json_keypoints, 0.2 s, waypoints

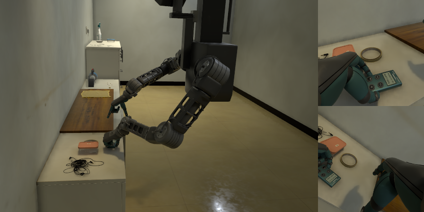R 433 -334 136, 1 -1 -100, 100 -1 1, 71, tips 15 -12 123, 15 106 124, 6 43 75, -10 40 66. L 469 -177 15, -6 -47 -88, -99 10 1, 25, tips 15 -20 124, 16 -75 125, 6 -44 71, -10 -40 63. Base. Camera 452 1412 715, -15 -95 -28, -99 15 4
{"right": {"points": [432.0, -333.2, 256.3, 387.1, -333.3, 136.1, 478.2, -334.2, 136.6], "thumb": [14.6, -11.7, 123.0], "index": [15.2, 105.6, 123.7], "middle": [5.9, 43.1, 74.6], "ring": [-9.9, 40.0, 66.0]}, "left": {"points": [475.7, -121.5, 120.6, 446.6, -175.1, 14.9, 491.0, -179.6, 14.4], "thumb": [15.4, -19.7, 124.1], "index": [16.2, -74.6, 125.2], "middle": [6.4, -43.9, 70.7], "ring": [-10.0, -40.1, 62.5]}, "base": [0.0, 0.0, 0.000]}

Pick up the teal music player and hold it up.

{"right": {"points": [431.7, -333.1, 256.5, 386.6, -333.2, 136.3, 477.9, -334.2, 136.8], "thumb": [14.7, -11.9, 123.0], "index": [15.1, 105.7, 123.7], "middle": [5.9, 43.1, 74.5], "ring": [-10.4, 40.1, 65.7]}, "left": {"points": [475.4, -121.7, 119.8, 453.7, -176.0, 13.9, 483.1, -179.0, 13.5], "thumb": [17.2, -44.4, 117.6], "index": [17.8, -48.6, 118.1], "middle": [6.4, -43.8, 68.5], "ring": [-10.0, -40.1, 59.8]}, "base": [0.0, 0.1, 0.000]}
